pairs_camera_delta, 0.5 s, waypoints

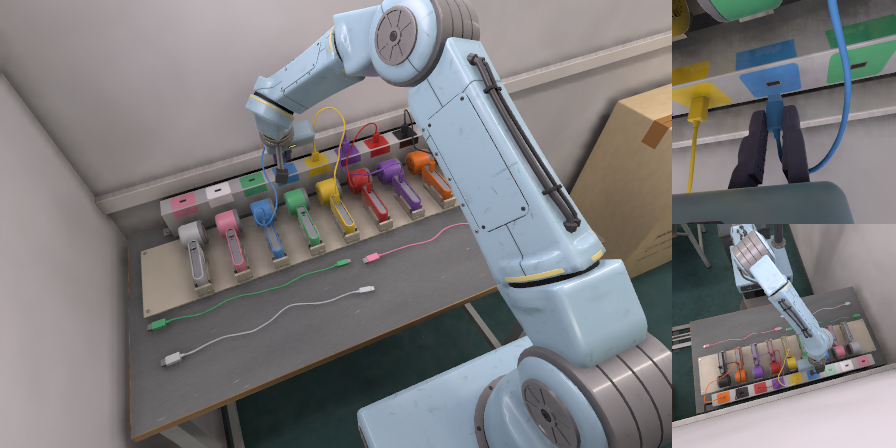R -130 -152 860, -10 33 94, -93 31 -21, 15. Base. Camera 640, -8 -67 -73

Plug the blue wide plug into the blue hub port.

position x=-1 y=+4 z=+8 rotation rx=-0.9 ry=+1.5 rz=-0.6 grip=-7 | base forward=+0 left=+0 turn_left=+0.0
